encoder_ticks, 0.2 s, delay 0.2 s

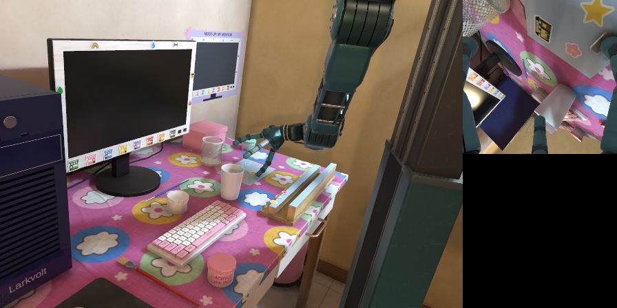R joints 87 26 55 76 -75 130, 308 -399 78, 68 35 -65, -66 67 -33, 148, tips 0 -84 152, 72 42 152, -73 42 153. Torso joints 688. Base. Camera 188 798 548, 14 -92 -36, -98 -19 11
3036,2343,2669,2908,1195,3526,148,0,-84,152,72,42,152,-73,42,153,688,0,0,2048

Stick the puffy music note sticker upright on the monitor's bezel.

3085,2301,2661,3039,1233,3486,148,0,-84,152,73,43,153,-73,42,153,688,0,0,2048
